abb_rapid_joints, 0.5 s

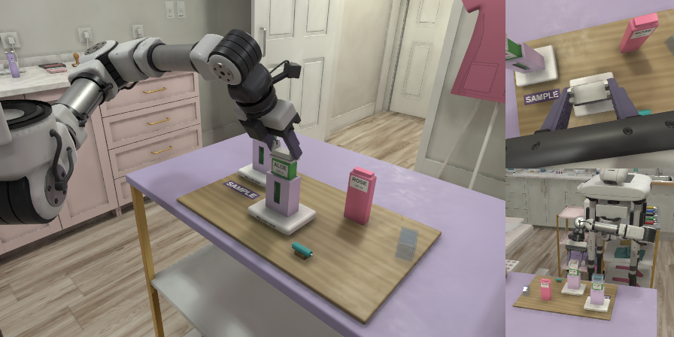R joints -50 104 68 131 98 92 -86, 673 -112 175, 55 -1 -84, 5 -100 5, 50. Torso joints 576. Camera 188 -542 453, 61 65 -45, 73 -68 1
MoveAbsJ [-49.6,104.1,68.4,130.6,98.1,92.0,-86.1], vmax, fine, tool0;
g_MoveTo 49.7;
Set_torso [576.4];

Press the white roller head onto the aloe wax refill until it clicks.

MoveAbsJ [-48.5,104.6,71.7,131.1,100.1,92.3,-86.6], vmax, fine, tool0;
g_MoveTo 39.7;
